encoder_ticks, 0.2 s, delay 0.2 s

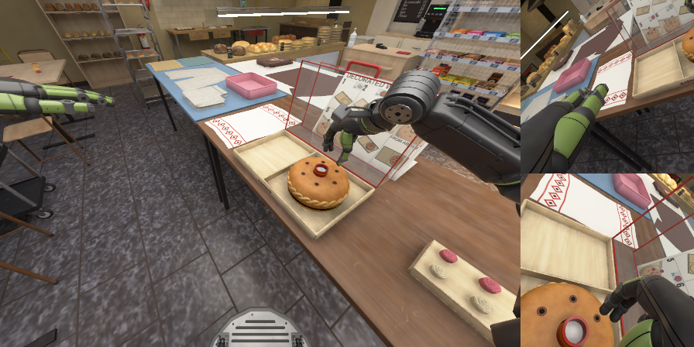R joints 86 55 -64 113 69 -85 45, 496 -210 171, 0 0 -100, 98 18 0, 49, tips 14 15 124, 24 79 125, 6 79 125, -10 40 66, -22 39 59. L joints 84 88 -37 116 109 -84 6, 359 340 303, 16 -9 -98, -86 48 -18, 29, tips 55 -104 74, 27 -144 96, 4 -153 102, -18 -145 97, -40 -125 83. Torso joints 347. Base. Camera 103 1 479, 71 0 -70, 0 -100 0
3022,2671,1316,3337,2838,1076,2558,49,14,15,124,24,79,125,6,79,125,-10,40,66,-22,39,59,2999,3054,1630,3372,3290,1096,2119,29,55,-104,74,27,-144,96,4,-153,102,-18,-145,97,-40,-125,83,347,0,0,2048

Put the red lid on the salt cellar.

3023,2667,1315,3335,2836,1074,2559,49,15,15,124,24,79,125,6,80,125,-10,40,66,-22,39,60,2997,3057,1628,3369,3291,1099,2113,29,55,-104,74,27,-144,96,4,-153,102,-17,-144,98,-40,-125,84,347,8,17,2023
